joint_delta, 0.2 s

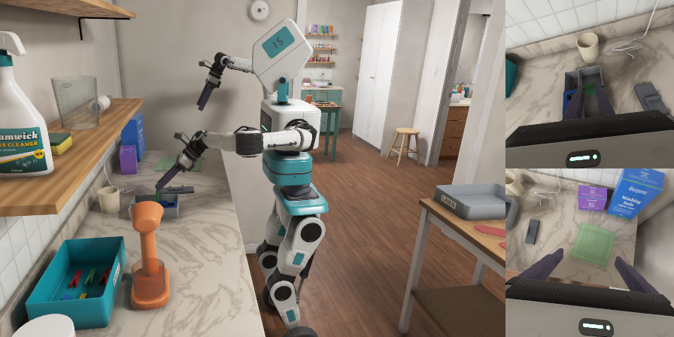R joints 11 124 19 113 -59 78 -150, 410 -360 327, 45 0 -90, 0 -100 0, 128. L joints 100 39 -105 110 48 -67 -103, 606 155 105, 71 0 -71, -7 -100 -7, 27. Torso joints 382. Base. Camera 511 1524 666, -19 -92 -34, -98 19 2

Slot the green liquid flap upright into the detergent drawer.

R500500500500500500500500 L497492498495498497500473 B500500500
